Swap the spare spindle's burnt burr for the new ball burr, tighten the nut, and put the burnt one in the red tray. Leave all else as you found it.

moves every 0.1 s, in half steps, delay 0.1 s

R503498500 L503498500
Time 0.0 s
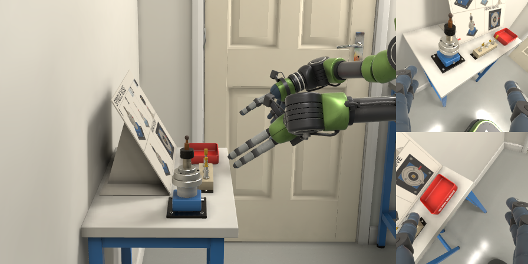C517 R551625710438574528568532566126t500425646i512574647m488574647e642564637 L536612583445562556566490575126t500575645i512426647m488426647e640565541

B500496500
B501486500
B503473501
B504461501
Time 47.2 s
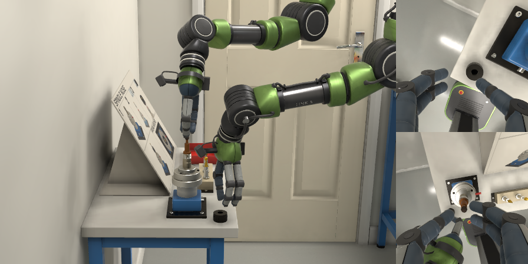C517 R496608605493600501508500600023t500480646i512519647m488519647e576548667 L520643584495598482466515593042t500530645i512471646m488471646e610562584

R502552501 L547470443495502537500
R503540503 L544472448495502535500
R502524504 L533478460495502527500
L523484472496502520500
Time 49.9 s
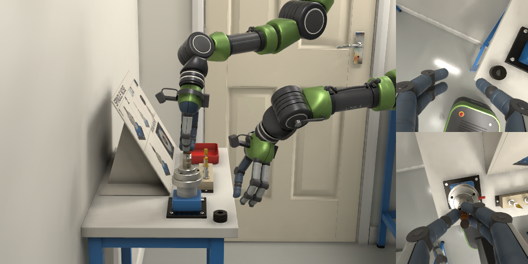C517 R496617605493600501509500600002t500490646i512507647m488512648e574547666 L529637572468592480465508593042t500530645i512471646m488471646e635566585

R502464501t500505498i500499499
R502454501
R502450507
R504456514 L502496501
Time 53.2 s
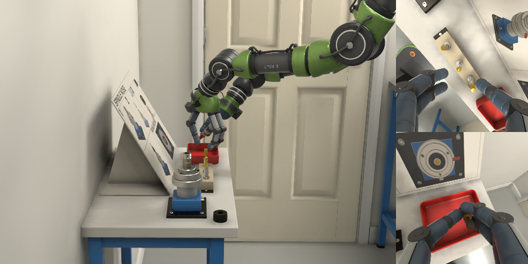C517 R509638707444577530525481595000t500493645i512507646m488510647e627565695 L508631656501600500424500565042t500530645i512471646m488471646e596554606

R501496498 L501498496
hold
hold
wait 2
L503506497499496502500t500495500i500505500m500508500
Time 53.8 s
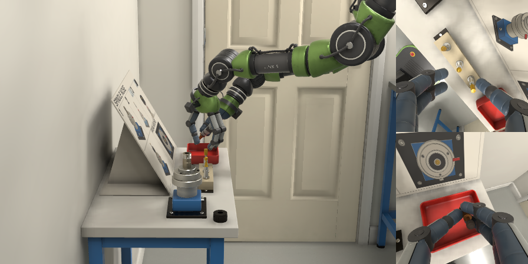C517 R509638707444577530525481595000t500493645i512507646m488510647e627565695 L508631655501600500424500565042t500530645i512471646m488471646e596554606

L504518495499490502500m500509500
L505538494499486502500m500504500
L504554493500486500500t500495500i500505500m500504500
L502564494502490501500t500495500i500505500
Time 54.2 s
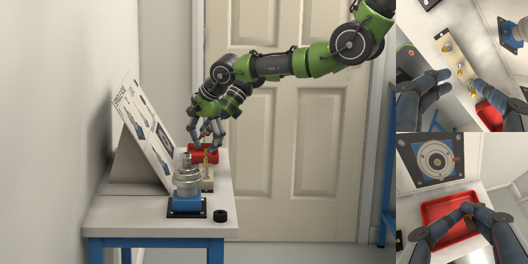C517 R509638707444577530525481595000t500493645i512507646m488510647e627565695 L508634655500600499422500562032t500525645i512475646m488478646e596554607

L501564496t500499500i500501500m500501500
L501554498t500496499i500503499m500504499
L503542500t500499500i500501500m500501500
L503524500t500496499i500503499m500503499
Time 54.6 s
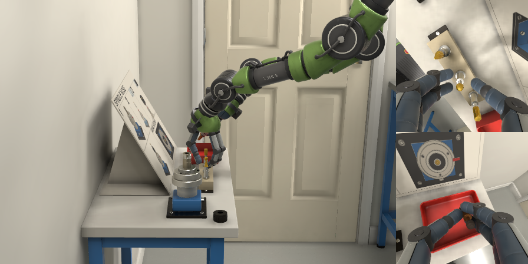C517 R509638707444577530525481595000t500493645i512507646m488510647e627565695 L508645654500600500419500559026t500522645i512479646m488480646e592551609

hold
Lt500499500i500500501m500500501
Lt500498500i500501500m500502500
Lt500502501i500499501m500499501
hold
Lt500497501i500504501m500504501
L503498497498500499500i500505500
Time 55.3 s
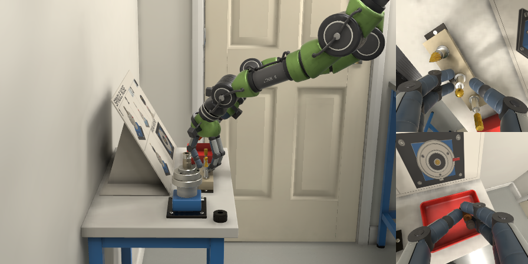C517 R509638707444577530525481595000t500493645i512507646m488510647e627565695 L508648655500600500419500559022t500520645i512480647m488482647e589549610

Lt500495500i500505500m500505500
Lt500495500i500506500m500506500
Lt500495500i500505500m500506500
Lt500495500i500506500m500506500
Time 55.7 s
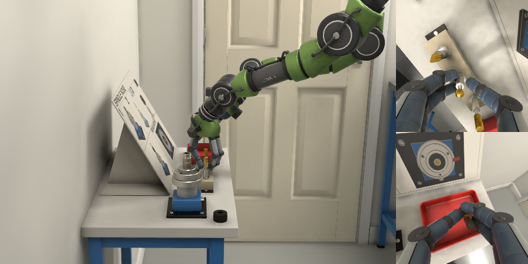C517 R509638707444577530525481595000t500493645i512507646m488510647e627565695 L508648654500600499419501559012t500515646i512486647m488487647e589549610

Lt500495500i500506500m500506500
Lt500499500i500506500m500501499
Lt500498499i500501499m500503498
Lt500495497i500502498m500506497
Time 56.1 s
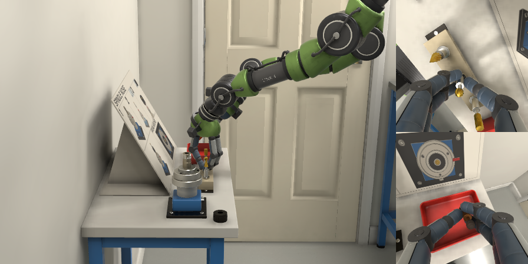C517 R509638707444577530525481595000t500493645i512507646m488510647e627565695 L508648654500600499419501559003t500511646i512492647m488490648e589549610

L503492500t500495498i500501499m500505499
L503482500m500504499
L503466500t500497499
L501448498i500502499
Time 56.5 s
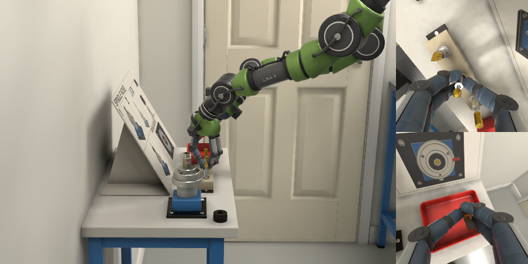C517 R509638707444577530525481595000t500493645i512507646m488510647e627565695 L508647655500600499419501559001t500510645i512492647m488492647e590549610

L503430497
L504420495
L502416491500502500500
L498420483500504500500
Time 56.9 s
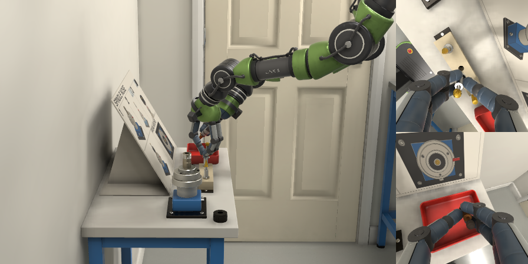C517 R509638707444577530525481595000t500493645i512507646m488510647e627565695 L508635654500600499419500559001t500510645i512492646m488492647e595553607

L494430469500508497500m500504498
L490440455500510497500t500496498i500502499
L486446439498514496500t500497499
L482446422497518497500m500503499
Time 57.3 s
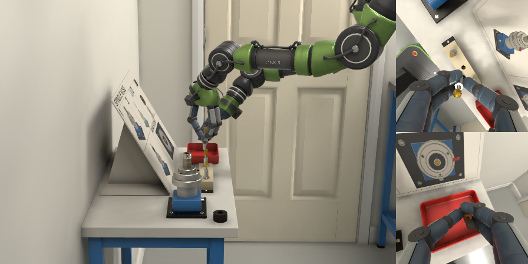C517 R509638707444577530525481595000t500493645i512507646m488510647e627565695 L507624649501600499422501562000t500509645i512492646m488492647e598555604

L478442408495522496500
L475438399495526496500i500501500
L475438399497524495500
L479444407495522496500
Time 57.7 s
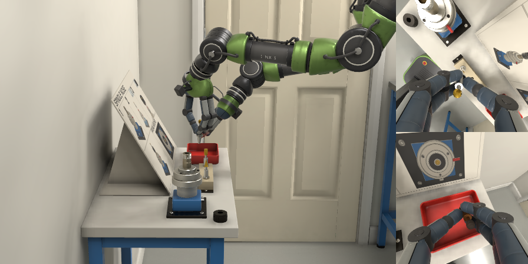C517 R509638707444577530525481595000t500493645i512507646m488510647e627565695 L503615636502600497429504570001t500510645i512492646m488491647e597556599

R501498498 L481456416497518497500
L482468422497516497500
L483480423
L483492423498506499500
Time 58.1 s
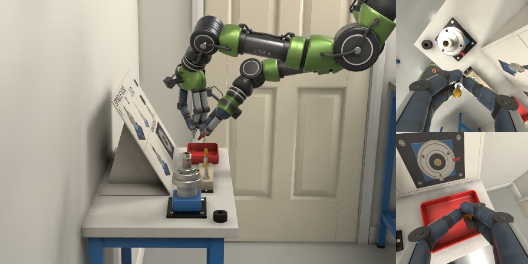C517 R509638707444577530525481595000t500493645i512507646m488510647e627565695 L499607620504600495439506579001t500510645i512492647m488491647e593554594

L485502430498504499500
L488506443
L492506460
L496504476
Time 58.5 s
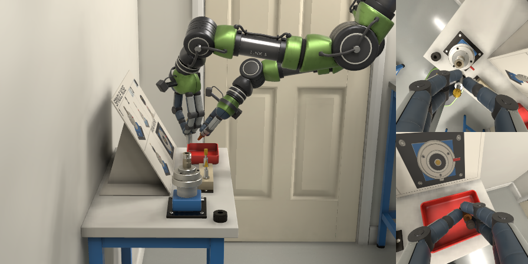C517 R509638707444577530525481595000t500493645i512507646m488510647e627565695 L496607608505600494440507580001t500510645i512492647m488491647e590553590

hold
hold
hold
hold
L503498500
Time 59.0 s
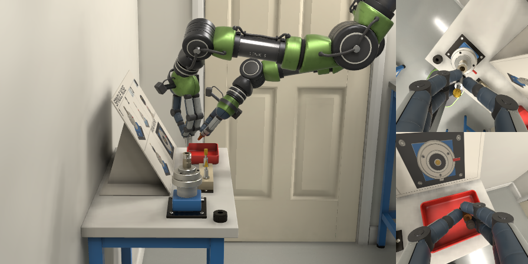C517 R509638707444577530525481595000t500493645i512507646m488510647e627565695 L495608606504600494440508580001t500510645i512492647m488491647e590553589

hold
L503498503
hold
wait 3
L501504498500500497500
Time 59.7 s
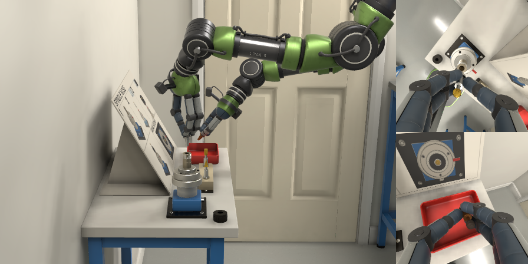C517 R509638707444577530525481595000t500493645i512507646m488510647e627565695 L495608607505600494440508580001t500510645i512492647m488491647e590553589

L501510496497500495500
L501516496496500492500
L500520497496500492500
L501520498
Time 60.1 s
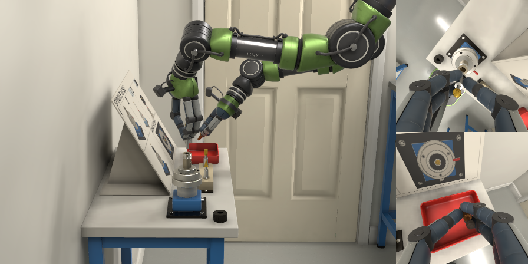C517 R509638707444577530525481595000t500493645i512507646m488510647e627565695 L495610606508599493441511580001t500510645i512492647m488491647e588552590

L501518498
L503520500
L503522500
L503524500
